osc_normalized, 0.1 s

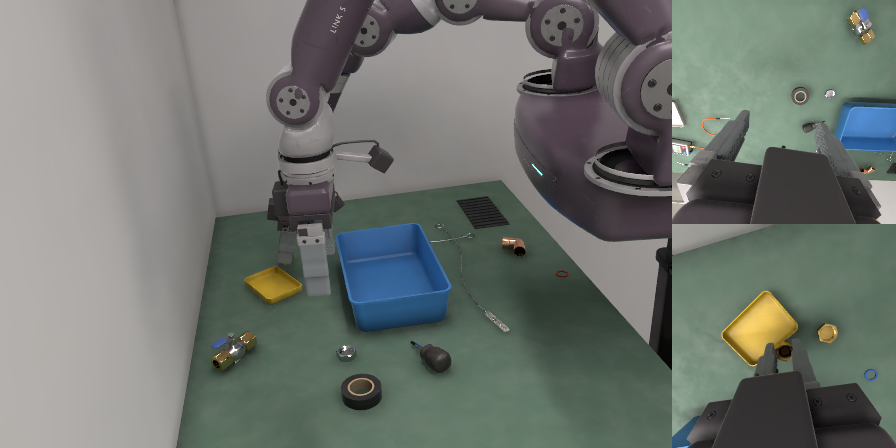R 570 -286 856, 25 3 -97, 10 -100 0, 24. L 443 155 1071, 0 0 -100, 0 -100 0, 94. Base. Camera 349 881 1476, 8 -90 -43, -99 -5 -10

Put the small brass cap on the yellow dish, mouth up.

[0.034, 0.070, -0.006, -0.003, -0.004, 0.066, 0.60, 0.000, 0.000, 0.000, 0.000, 0.000, 0.000, -1.00, 0.000, 0.000, 0.000]
